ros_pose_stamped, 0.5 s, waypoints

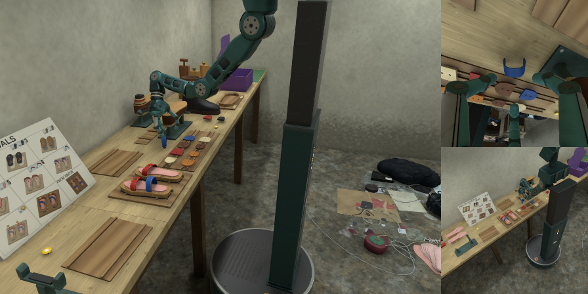R 515 -27 888, -21 -12 -97, 0 -99 13, 73, tips 0 -45 153, 39 22 153, -38 22 153. Base. Camera -244 1150 1465, 34 -83 -44, -93 -38 0
pose: {position: {x: 0.5148, y: -0.0274, z: 0.8884}, orientation: {x: 0.992, y: -0.006, z: -0.106, w: 0.063}}
gripper: {position: 0.0727}
thumb: {thumb_x: 0.0000, thumb_y: -0.0447, thumb_z: 0.1525}
index: {index_x: 0.0389, index_y: 0.0224, index_z: 0.1528}
middle: {middle_x: -0.0384, middle_y: 0.0222, middle_z: 0.1526}
base: {forward: 0.0000, left: 0.0000, turn_left: 0.000}

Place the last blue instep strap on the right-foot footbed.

pose: {position: {x: 0.5143, y: -0.0272, z: 0.8412}, orientation: {x: 0.989, y: -0.005, z: -0.127, w: 0.073}}
gripper: {position: 0.0729}
thumb: {thumb_x: 0.0000, thumb_y: -0.0448, thumb_z: 0.1525}
index: {index_x: 0.0392, index_y: 0.0225, index_z: 0.1528}
middle: {middle_x: -0.0383, middle_y: 0.0221, middle_z: 0.1525}
base: {forward: 0.0001, left: 0.0000, turn_left: 0.000}
